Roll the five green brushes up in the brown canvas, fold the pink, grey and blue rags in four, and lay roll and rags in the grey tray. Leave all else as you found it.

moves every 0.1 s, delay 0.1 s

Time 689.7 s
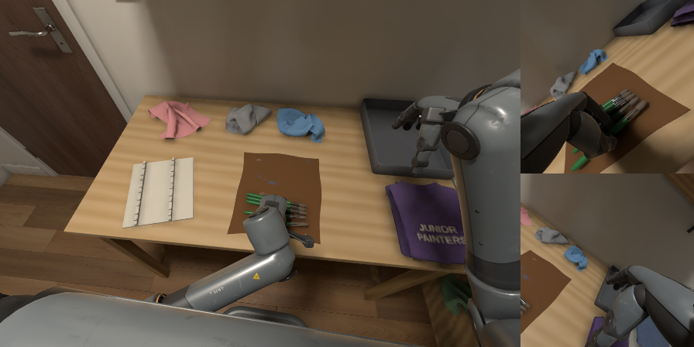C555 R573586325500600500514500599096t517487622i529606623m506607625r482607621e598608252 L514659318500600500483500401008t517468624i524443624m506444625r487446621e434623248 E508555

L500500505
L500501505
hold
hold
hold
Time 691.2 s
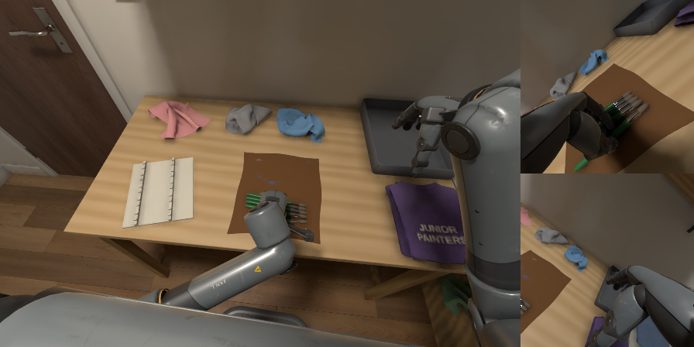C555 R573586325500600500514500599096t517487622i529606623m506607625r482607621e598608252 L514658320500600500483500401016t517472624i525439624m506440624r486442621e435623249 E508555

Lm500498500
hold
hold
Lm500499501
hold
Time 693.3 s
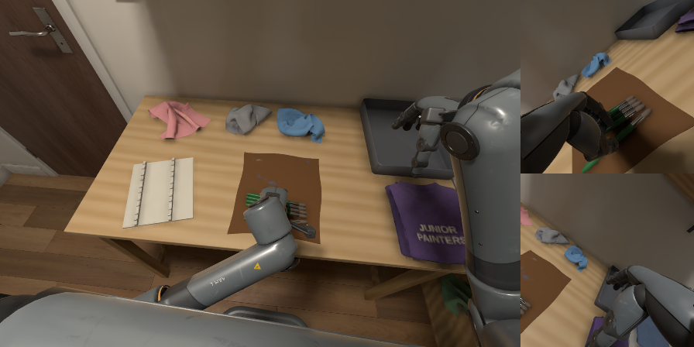C555 R573586325500600500514500599096t517487622i529606623m506607625r482607621e598608252 L514654321500600500483500401030t517476624i526430625m506430625r485430621e435623250 E508555

L500498502
L500499502500499500500
L500499502
L500499503
L499499503
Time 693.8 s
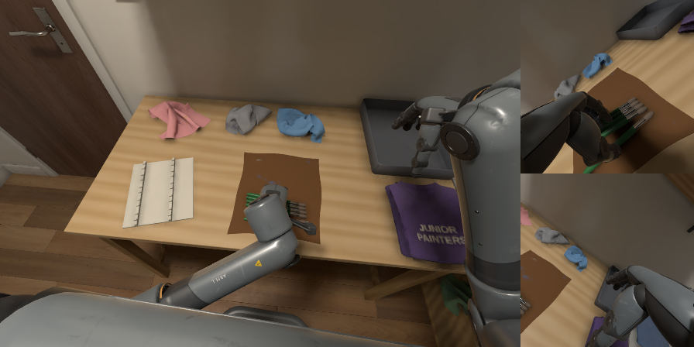C555 R573586325500600500514500599096t517487622i529606623m506607625r482607621e598608252 L514653322500600500484500401040t517481624i526425625m506425625r485425621e436623251 E508555

L499499501500499500500
hold
hold
hold
L500500501t500504500i500496500m500496500r500496500
L500500503t500510500i501491500m500490500r499490500
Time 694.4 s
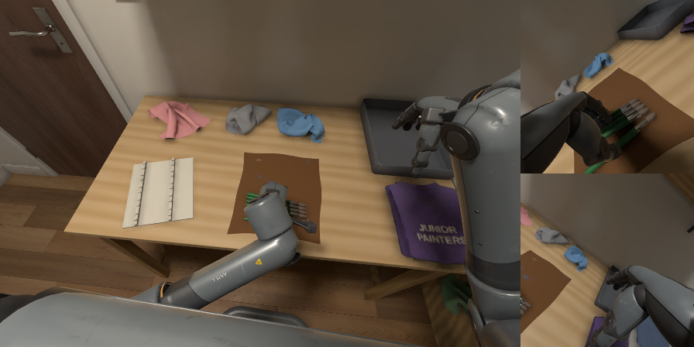C555 R573586325500600500514500599096t517487622i529606623m506607625r482607621e598608252 L514653323500600500485500401041t517482624i526424625m506424625r485424621e436623251 E508555

L500500503i501491500
L499499503500499500500
L499499503
L500499503500499500500
hold
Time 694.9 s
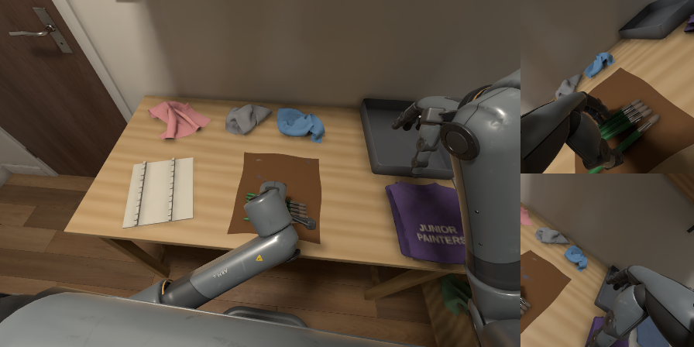C555 R573586325500600500514500599096t517487622i529606623m506607625r482607621e598608252 L514652324500600500486500401059t517491624i527415625m506415625r484415621e437623252 E508555

hold
L500500500
hold
Lt500502500i500498500m500498500r500498500
L500500501t500508500i501492500m500492500r499492500
L499500502t500511500i501489500m500489500r499489500
L499501503500499500500i501492500r499492500
hold
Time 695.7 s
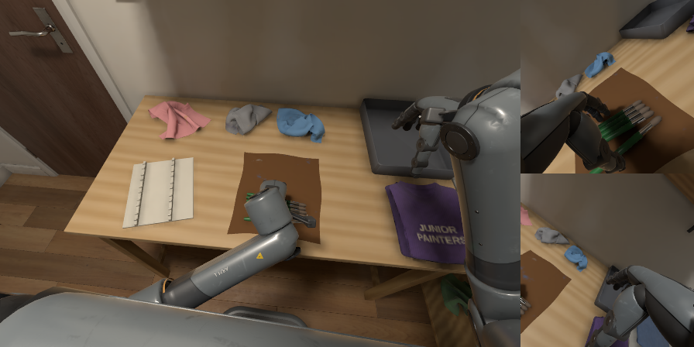C555 R573586325500600500514500599096t517487622i529606623m506607625r482607621e598608252 L513653325500600500487500401079t517501624i528405625m506405625r483405621e437623252 E508555

L500500502
L500500503
L500501503500499500500
L499501502
L499500501
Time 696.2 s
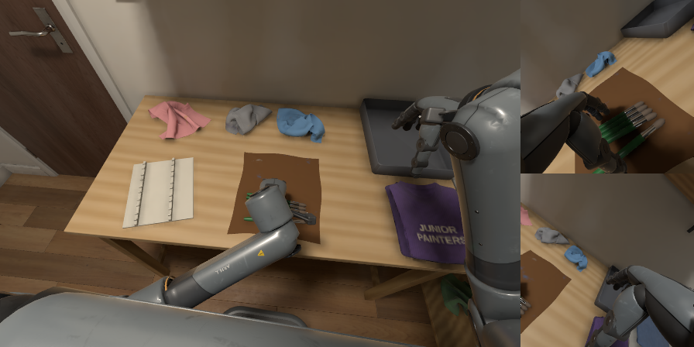C555 R573586325500600500514500599096t517487622i529606623m506607625r482607621e598608252 L513653327500600500488500401082t517502624i528405625m506404625r483404621e438623253 E508555

hold
hold
L500501501t500506500i501493500m500494500r499493500
L500501503t500510498i501489499m500489500r499489500
L500501503500499500500t500509498
L500501503
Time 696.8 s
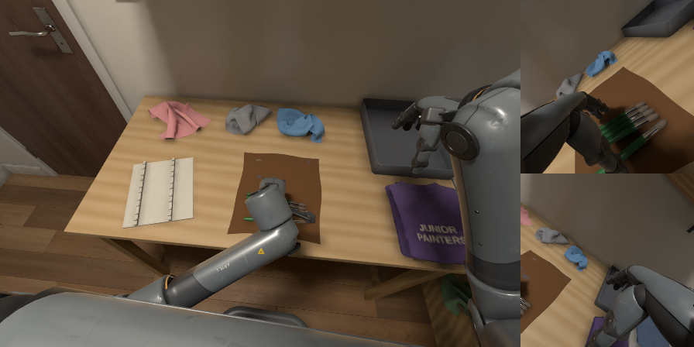C555 R573586325500600500514500599096t517487622i529606623m506607625r482607621e598608252 L513653328500600500488500401096t517511623i529396624m506395625r482395621e438623253 E508555

L500502503
L500502503500499500500r500499500
hold
hold
hold
L501503500
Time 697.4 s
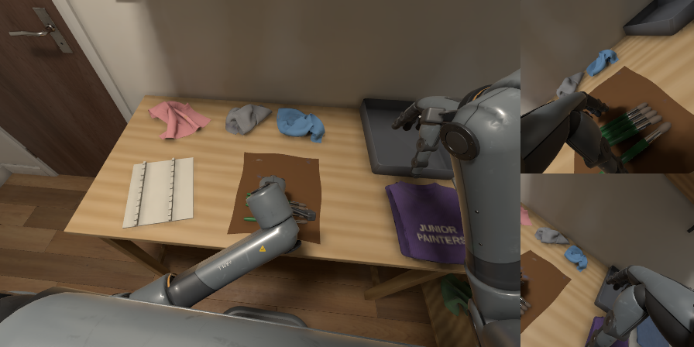C555 R573586325500600500514500599096t517487622i529606623m506607625r482607621e598608252 L513654329500600500490500401096t517513622i529396624m506393625r482393621e438623254 E508555

L501507500
L502508500
L502508499
L501506499
L500504500
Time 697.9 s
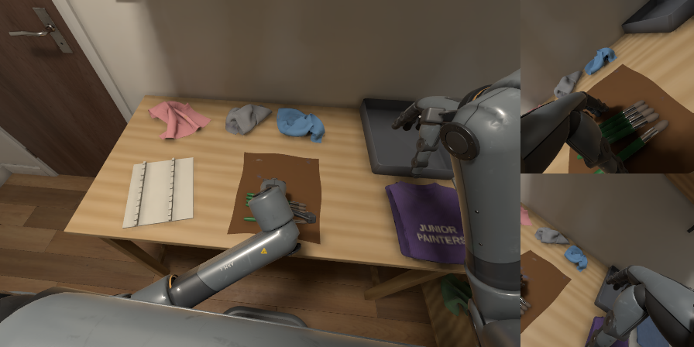C555 R573586325500600500514500599096t517487622i529606623m506607625r482607621e598608252 L514658329500600500490500401096t517513622i529396624m506393625r482393621e439623254 E508555

L500504500
L500504500
hold
hold
hold
Lt500495502i499505501m500505500r501506500
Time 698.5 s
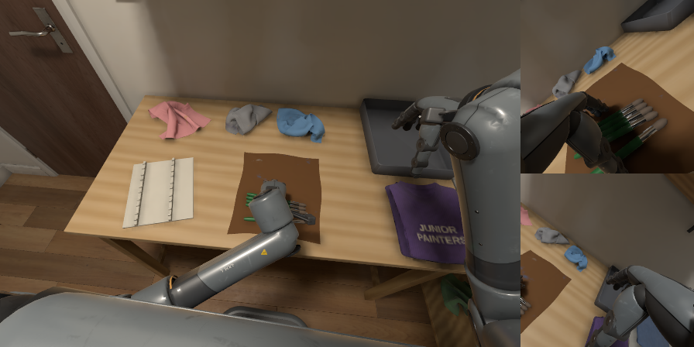C555 R573586325500600500514500599096t517487622i529606623m506607625r482607621e598608252 L514659329500600500489500401096t517513622i529396624m506393625r482393621e439623253 E508555

L500500501t500489502i499511501m500511500r501511500
Li499510500m500511499r501512500
L500500502t500489501i499507499m500511500r501512500
Lt500489500i499507499m500512500r501512500
L500500501t500490500i499510500m500512500r501512500
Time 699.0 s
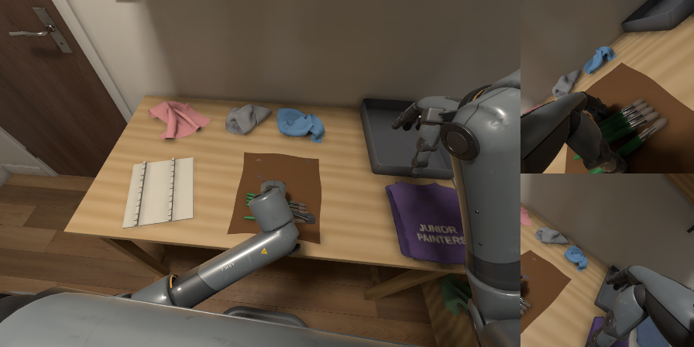C555 R573586325500600500514500599096t517487622i529606623m506607625r482607621e598608252 L514659329500600500490500401072t517498624i528410625m506409625r484410621e439623254 E508555

L500500501t500491500i499509500m500506500r500505500
L500499501t500497500i500504500m500505500r500505500
L501499502t500498500i500502500
Lt500501500i500501500m500501500r500505500
L500500501t500497500i500502500r500504500
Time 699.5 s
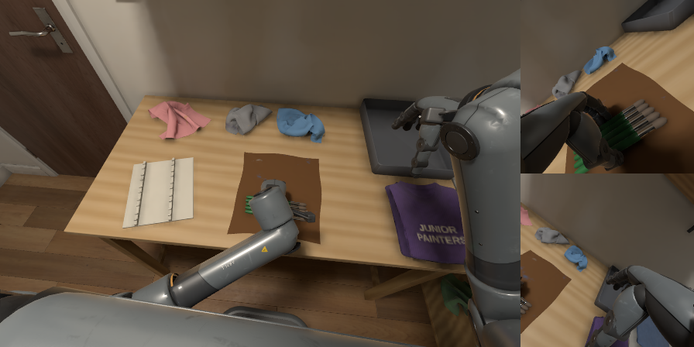C555 R573586325500600500514500599096t517487622i529606623m506607625r482607621e598608252 L514659330500600500490500401058t517492624i527418625m506417625r484419621e439623254 E508555

L500500501t500495500i500503500m500501500
L500500502r500501500
Lt500494499i500504499m500502499r500501500
L500500501m500502499
L500500501t500493500i500504500m500503500
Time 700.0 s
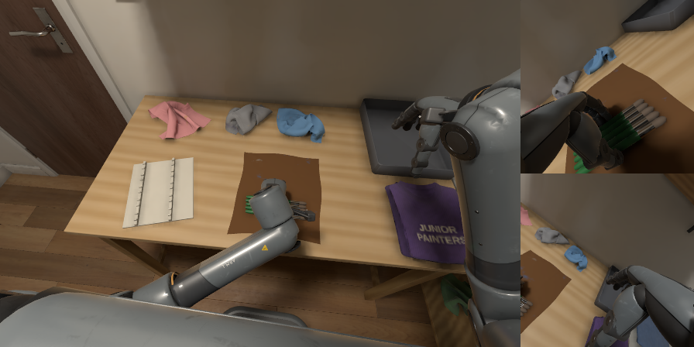C555 R573586325500600500514500599096t517487622i529606623m506607625r482607621e598608252 L514659331500600500489500401054t517490623i527420624m506419624r484420621e439623255 E508555

L500500502i500504500m500503500
Lt500497500i500499500m500500501r500498500
Li500498500
Lt501496500
Li500499500
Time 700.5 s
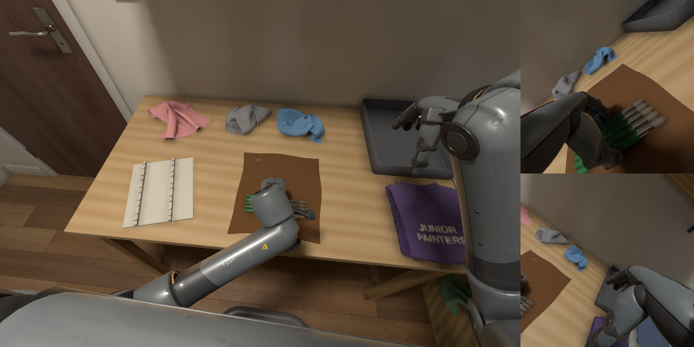C555 R573586325500600500514500599096t517487622i529606623m506607625r482607621e598608252 L514659331500600500489500401055t516489624i527418625m506418625r484419621e439623255 E508555

Lm500501499
L500501500t500496500
Lt500501500i500497500m500498499r500497500
Lt500505500i501493500m500494500r499493500
Lt500506500i501492500m500493500
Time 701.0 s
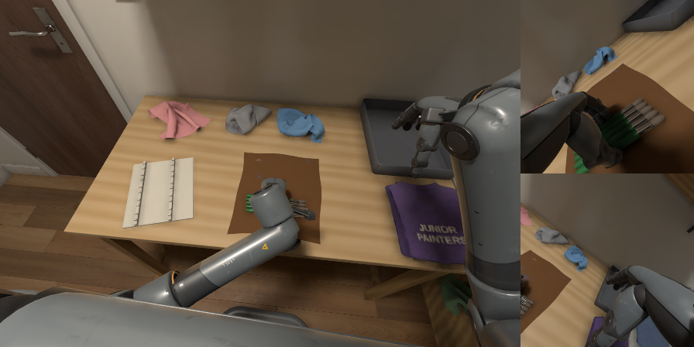C555 R573586325500600500514500599096t517487622i529606623m506607625r482607621e598608252 L514659331500600500489500401058t517490624i527415625m506415624r484416621e439623255 E508555

Lt500505500i500497500m500495500
Lm500499500
hold
Li500501500
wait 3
R499513500500499500500t500505501i499495501m500494500r500495500e487511492 L500494500
R498527500500498500500t500511502i499489501m500489500r501489500e484517480 L500489500
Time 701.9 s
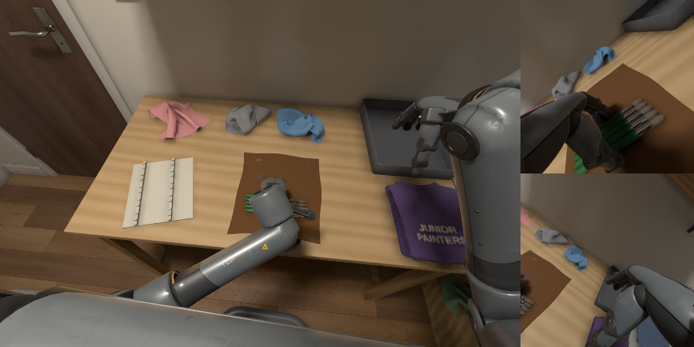C555 R573587325500600500514500599096t517487622i529606624m506607625r482607621e595610251 L514659331500600500490500401067t517495624i527412625m506411624r484412621e440623255 E508555

R497532500500498499500i499488501m500488500r501488500 L499487500
R498529500501498499500t500512500i499488500m500488500r501489500 L500487500
R499517500t500511500i499488500m500488500r501488500 L500492499
R500505500t500510500i499489500m500488500r501488500
Rt500512500i499489500m500488500r501488500
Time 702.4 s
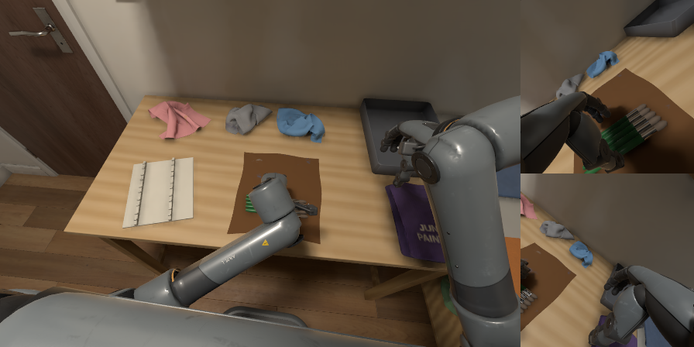C555 R572600325500600500510500599066t517505624i527586625m506588625r484588621e593614241 L514653331500600500490500401067t517495624i527412625m506411624r484412621e440623256 E508555

R500500500t500512500i499488500m500488500r501488500
Rt500510500i499488500m500488500r501488500 L500500500
R500500499t500509500i499495500m500495500r500495500 Lt500499500i500502500m500502500r500502500
R495508498500499500500t500508500i500495500m500495500r500495500 L496499498500501500500t500494500i499507500m500507500r501507500
R488518496500498500500t500503499i500496499r500497500 L490499496500502500500t500489500i499512500m500512500r501512500e487498497
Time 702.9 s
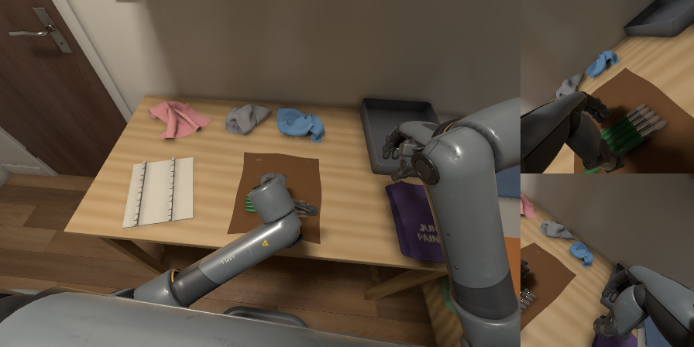C555 R572600325500600501510500599036t517520624i526572625m506573625r485573621e593615239 L514653331500600500489500401065t517494624i527413625m506412624r484413621e439623255 E508555

R484523495500497500500t500499500i500498500m500499500r500499500 L487499495500503499500t500489500i499512500m500512500r501512500
R484524495500496500500t500501500i500499500m500499500r500498500 L486499495500503499500t500490500i499512500m500512500r501512500
R485524494500496500500t500510498i500495499m500497499r500499500 L487499495500503500500t500491500i500505500m500505500r500505500
R485524494500497500500t500503500i500500499m500498500 L488499495500503500500t500492500i500505500m500505500r500505500
R485524495500497500500i500501500 L487499495500503500500t500497500m500503500
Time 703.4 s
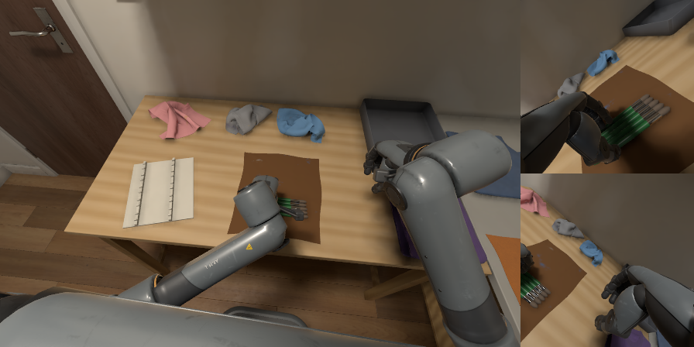C555 R564613322500600500504500600024t517527623i525566624m506569624r485569621e591616228 L507653328500600500484500401035t517479624i526429625m506428625r485428621e431622252 E508555

R485524495500497500500 L486499494500503500500m500501500
R485524494500497500500 L487499495500503500500t500494498i500505499m500503499
R485524494500497500500 L487499495500503500500t500499500i500501500m500501500
R485524495500496500500 L487499495500503501500i500499500
R485524495500496500500 L487499494500502501500
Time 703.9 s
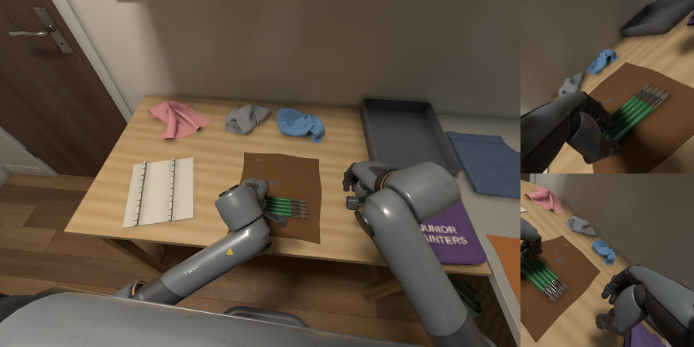C555 R556627319500600500498500600027t517525624i526569624m506569625r485569621e589617220 L500652325500600500478500402026t517474623i525433624m506431624r485431621e423620248 E508555

R485524495500497500500 L487499494500502500500
R485524494500497500500 L487499495500503500500
R486519495 L490500495500503500500
R489514496500499501500 L495501495
R491511496500499501500 L498502496
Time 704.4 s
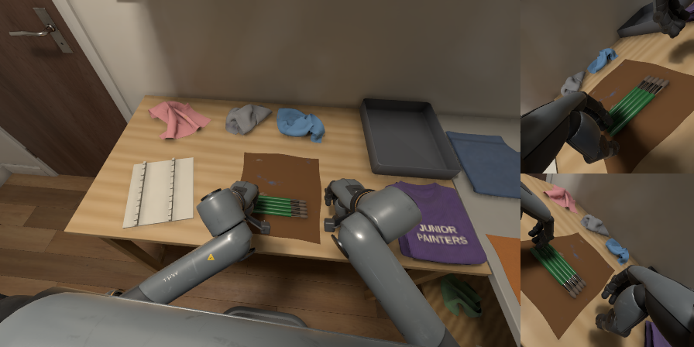C555 R548639317500600500493500600027t517525624i526569624m506569625r485569621e587617215 L494652322500600500473500404029t517476624i526431625m506431624r485431621e417617244 E508555

R492511496500499500500 L498502496500501500500
R492511496500499500500 L498502495
R492511496500499500500 L497502495500501500500
R492511496 L497502496
R491510496500499500500 L497502496500501500500
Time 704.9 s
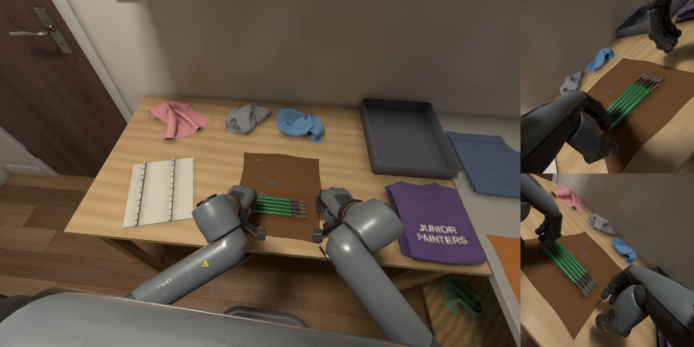C555 R543645315500600500492500600027t517525624i526569624m506569625r485569621e585617212 L492653320500600500472500404029t517476624i526431625m506431624r485431621e415616241 E508555

R491510496 L497502496
R491511496 L497502496500501500500
R492511496500499500500 L497501495500501500500
R492511496 L497501495500501500500
R491511496 L498502496500501500500
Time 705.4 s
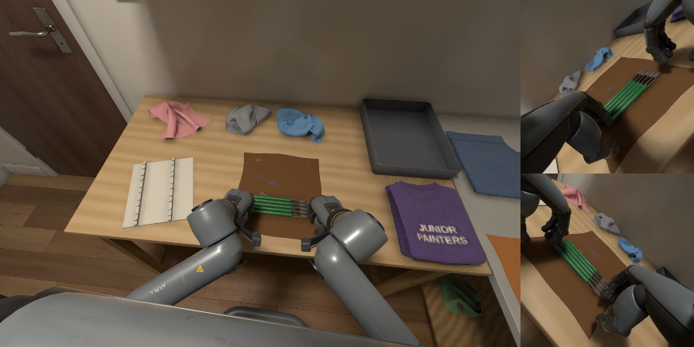C555 R539651312500600500490500600027t517525624i526569624m506569625r485569621e583617210 L491654317500600500470500405029t517476624i526431625m506431624r485431621e413615239 E508555

R492510496 L498502496500501500500e494497500
R495507498500499500500 L498501497
hold
R500500500
hold
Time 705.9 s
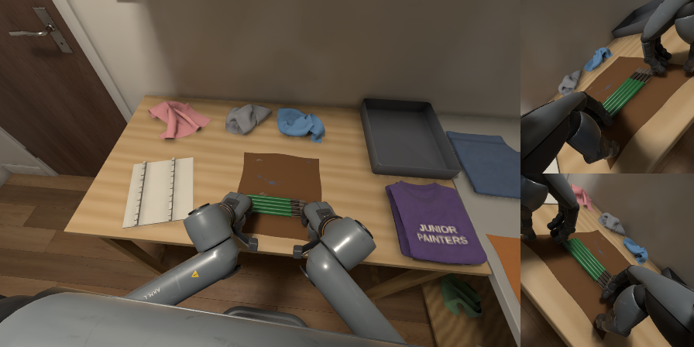C555 R536654311500600500489500599027t517525624i526569624m506569625r485569621e582617209 L490654316500600500469500405029t517476624i526431625m506431624r485431621e411614239 E508555

hold
R500502501 L500502501
R500505502 L500505503
R500506503 L500506504
R501506504 L501506503
R500505503 L501505502
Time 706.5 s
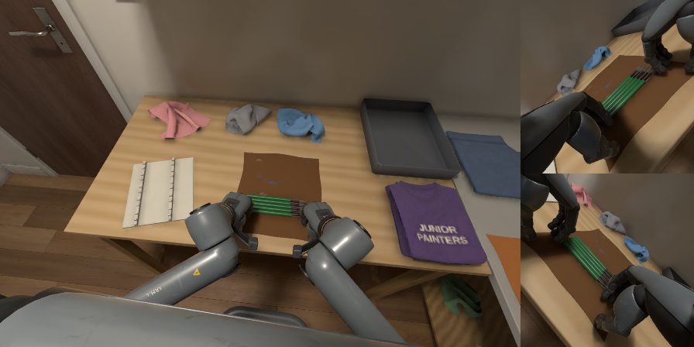C555 R536657312500600500489500599027t517525624i526569624m506569625r485569621e582618210 L490657317500600500469500405029t517476624i526431625m506431624r485431621e412614239 E508555

R500504501 L500504501
R500503499 L500503500
R500503499 L500503500
L500502500
L500501500
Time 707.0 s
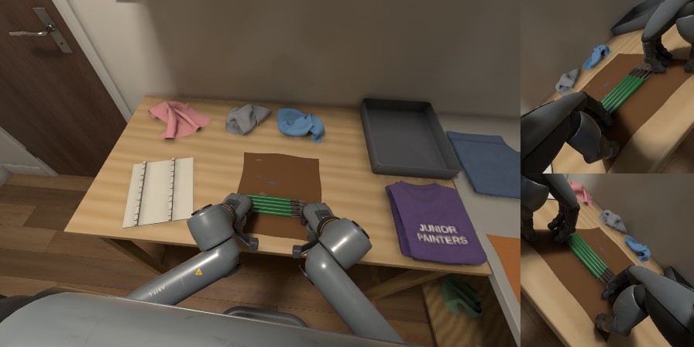C555 R536659313500600500489500599027t517525624i526569624m506569625r485569621e582618210 L490659318500600500469500405029t517476624i526431625m506431624r485431621e412614239 E508555

R500500500
hold
hold
R500501500 L500501500
R500502500
L500501500
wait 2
R500502500 L500501500
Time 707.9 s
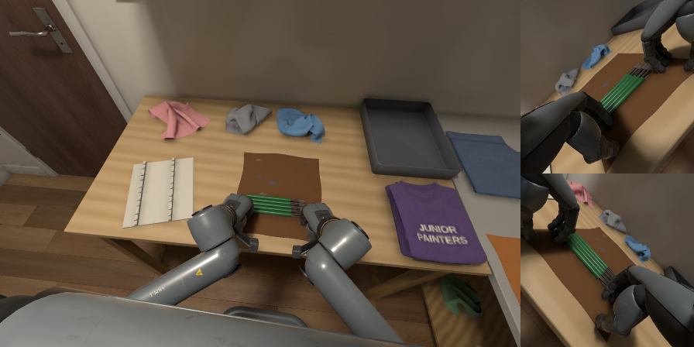C555 R536659313500600500489500599027t517525624i525569624m506569625r485569621e582618210 L490659318500600500469500405029t517476624i526431625m506431624r485431621e412615239 E508555

R500503500i500501500 L500502500
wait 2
Ri500501501 L500501500
Rt500499500 L500502500
Rm500501500
Lt500499499
hold
Ri500502500
L500502500
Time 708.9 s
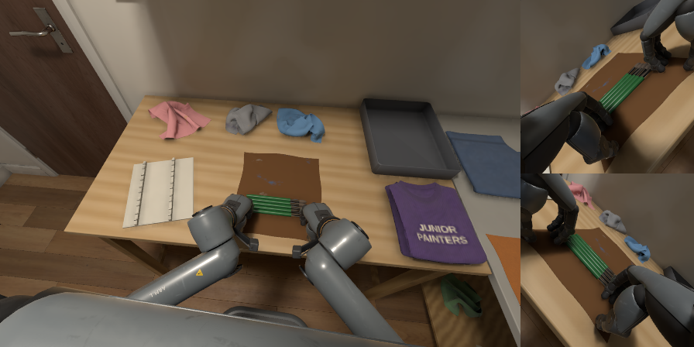C555 R536659313500600500489500599028t517524623i525568625m506569625r485569621e582618210 L490660318500600500469500405027t517475623i526431624m506431624r485431621e412615239 E508555

Rt500502500i500497500m500497500r500497500 Lt500499500i500502500m500502500r500503500
Rt500505500i500495500m500495500r500495500 Lt500497501i500504500m500505500r500505500
Rm500495500r500495500 Lr500505500
Rt500505500i499494500m500495500r500494500 Lt500496500i500505500m500505500r500505500
Rt500504500i499494500m500495500r500494500 Lt500495500i500505500m500505500r500505500
Rt500504500i499494500m500495500r501494500 Lt500495500i500505500m500505500r500505500
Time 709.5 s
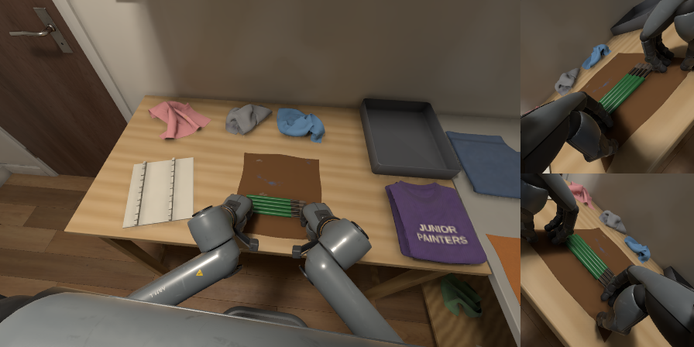C555 R536659313500600501489499599016t517530624i525563625m506562625r486562621e582618210 L490660318500600500469500405019t516472624i525436625m506438625r486438621e412615239 E508555

Rt500504500i499493500m500495500r501494500 Lt500495500i500505500m500505500r500505500
Rt500504500i499493499m500495500r501494500 Lt500494500i499505500m500505500r500505500
Rt500504500i499492499m500495500r501494500 Lt500493500i499505500m500505500r500505500
Rt500505500i499492499m500494500r501494500 Lt500493500i499506500m500505500r500506500
Rt500505500m500495500r501494500 Lt501492499i499506500m500505500r501506500
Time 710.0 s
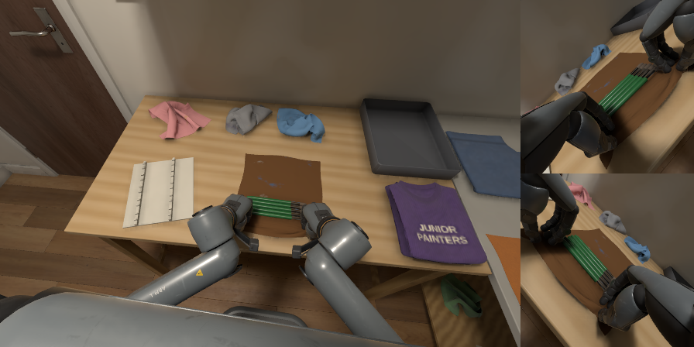C555 R536659313500600501489499599003t517535624i524554625m506555625r487552621e582618210 L490659318500600500469500405006t516467625i524443625m506445625r487446621e412615239 E508555

Rt500505500i499494499m500494500r500495499 Lt501491499i499506500m500505500r501506500
Rt500506500m500494500 Lt501492499i499507499m500505500r500505500
Rt500507500 Lt500494500m500505500
Rt501508497i500495498m500498498 Lt500493499i500505498
Rt502520492i499488495m500494496 Lt501491497i499506498m500503498
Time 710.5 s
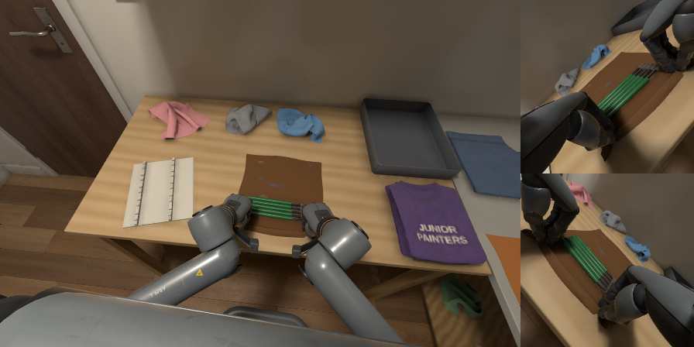C555 R536659313500600500489500599000t517538625i524550625m506549625r487548621e582618210 L490659318500600500469500405000t517460625i524450625m506451626r487452621e412615239 E508555

Rt504530487i499482492m500491495 Lt502480492i499512495m500506496
Rt504531486i498481491m500491496 Lt504471486i499517492m500509495
Lt505470485i498518491m500509495
Lt505471486
hold
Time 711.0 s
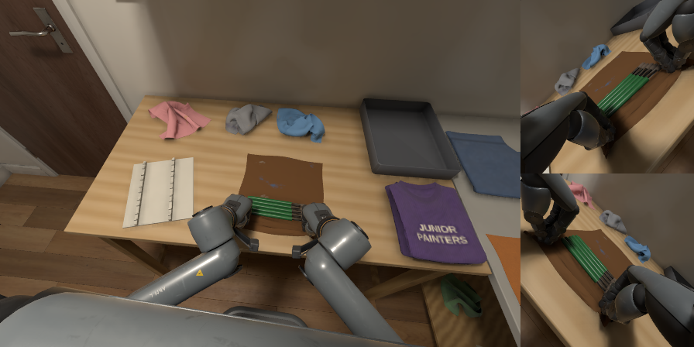C555 R536659313500600500489500599000t516545623i524550625m506547624r487548621e582618210 L490660318500600500469500405000t516456623i524450625m506452624r487452621e412615239 E508555

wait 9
R501500501 L499499501
R501498501 L499497501
R500495502 L500495502
R500493501 L500494502
R500493501 L501493501
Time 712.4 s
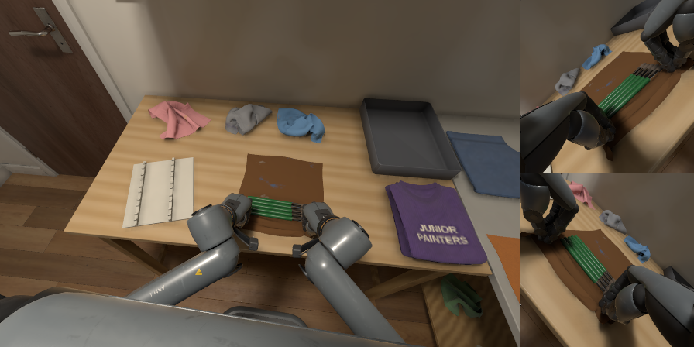C555 R536657313500600500489500599000t516545622i524550625m506547625r487548621e582618211 L490658318500600500469500405000t516456623i524450625m506452624r487452621e412615239 E508555

R500494501 L501493501
R500493502 L500493502
R501493504 L500493503
R501493504 L501493504t501502500i500499500m500497500r500496500
R500492504 L501493504
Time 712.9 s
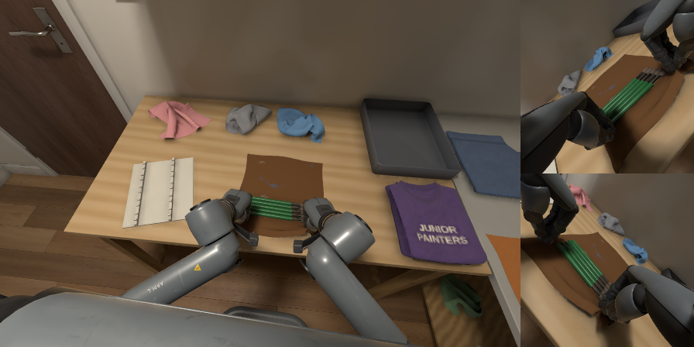C555 R536654314500600500489500599000t516545622i524550625m506548625r487548621e582618213 L490654319500600500469500405000t516456623i524450625m506452624r487452621e413615241 E508555

R500492504 L500493504t501499500i500501499m500498500
R501493503 L500493503t502488496i499508497m500502499
R501496502 L500495502t501492497i500505498m500501499
Lt500499499i500502499m500499500
hold
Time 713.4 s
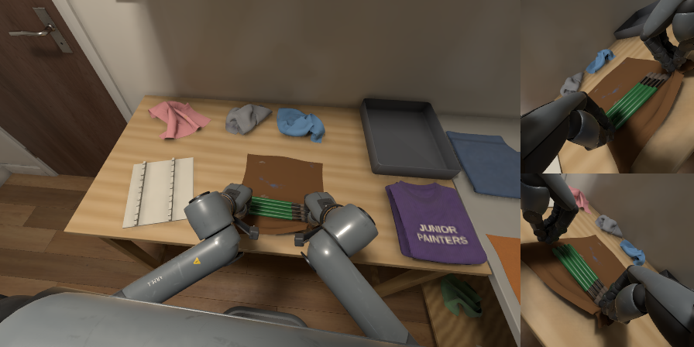C555 R536650316500600500489500599000t516545622i524550625m506548625r487548621e582619214 L490651321500600500469500405000t516457623i524448625m506449624r487449621e413615243 E508555

Lt500498499m500501500
Lm500501500
L500502499499500500500t500503500i500497501m500495501r500495500
L500503498t500514501i501490501m500489501r499490500
L500503497499499501500t500519500i501485500m500477502r498479501
L499503497498499501500t500518500i502483499m500484500r499484500
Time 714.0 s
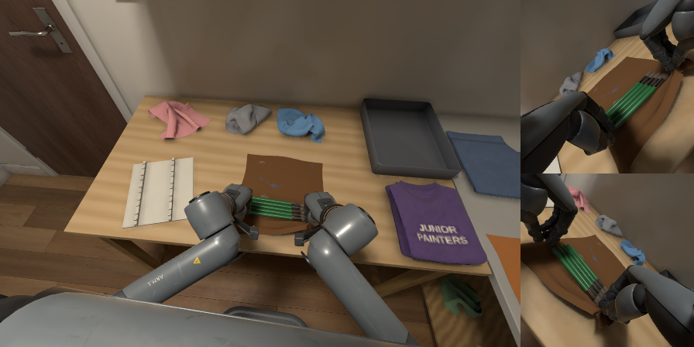C555 R536650316500600500489500599000t516545622i524550625m506548625r487548621e582619214 L490652320500600499470498405013t516468624i525439625m506438626r486438622e413615242 E508555

L499502497m500490499
L499503497499499500500r500497499
L500503497498499500500
L500503497t501500500i500501500
L499503498499499501500i500501500
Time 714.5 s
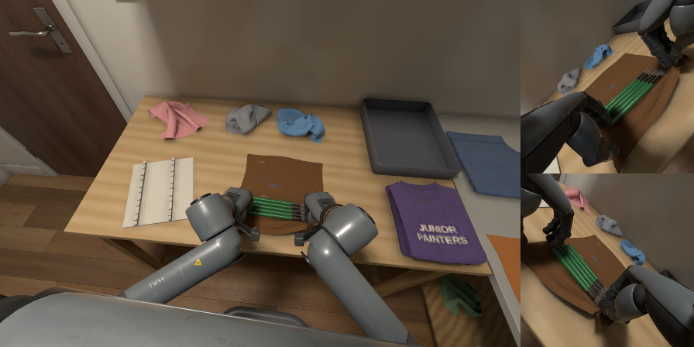C555 R536650316500600500489500599000t516545622i524550625m506548625r487548621e582619215 L490654318499600496471496404035t516479623i526428625m506428625r485428621e414615242 E508555

L499503497498499501500
L500502497
L500502498499499500500
hold
hold
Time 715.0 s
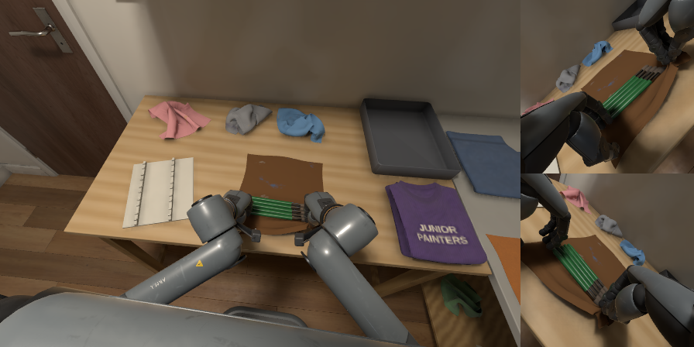C555 R536650316500600500489500599000t516545622i524550625m506548625r487548621e582619214 L490655317498600493473493404034t517479623i526428625m506428625r485428621e414616241 E508555

hold
L500502499
L500504499
L499505499
L499504499
L500504499
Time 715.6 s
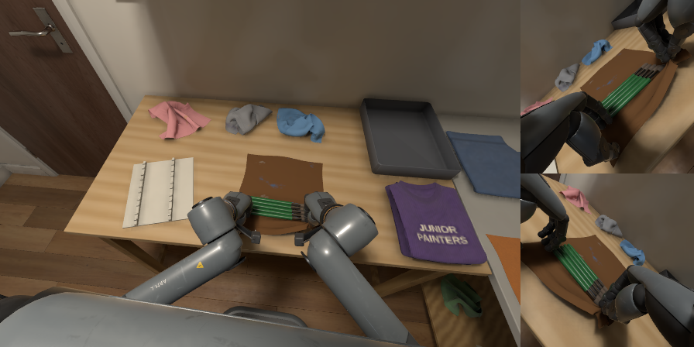C555 R536650316500600500489500599000t516545622i524550625m506548625r487548621e582619214 L489657317499600493473493404034t517479623i526428625m506428625r485428621e414616240 E508555

L500505499
L500505499
L500504500
L500503500
L500503500
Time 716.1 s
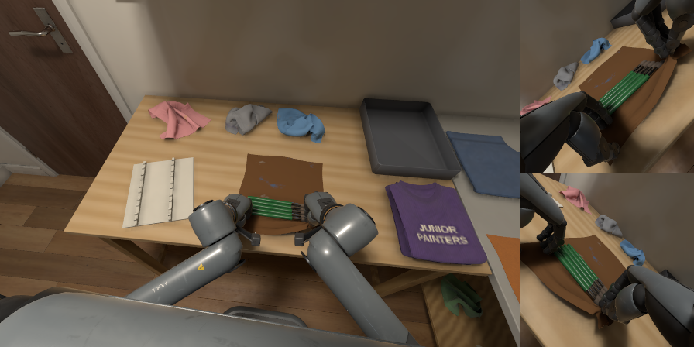C555 R536650316500600500489500599000t516545622i524550625m506548625r487548621e582619214 L489659317499600493473493404034t517479623i526428625m506428625r485428621e414616240 E508555

L500504500
L500504499
L500504499
Li500499500
hold
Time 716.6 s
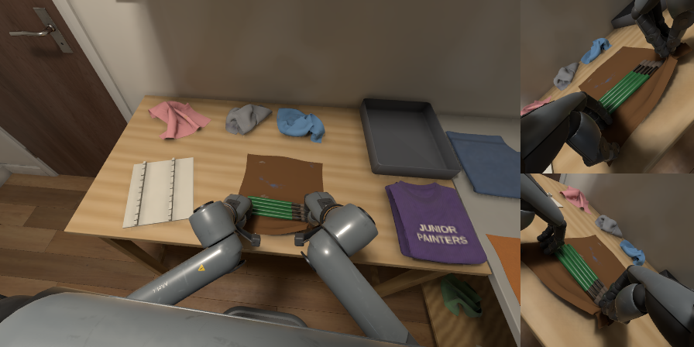C555 R536650316500600500489500599000t516545622i524550625m506548625r487548621e582619215 L490659317499600494473494404033t517479623i526429624m506429624r485428621e414616240 E508555

Li500498501
Lt500498501i500500501m500502501r500503500
Lt500493501i499506501m500504501r500505500
Lt500490500i500504500m500505500
Lt500494500i499506500m500505500r500505500
Lt500495500i499506500m500506500r500505500
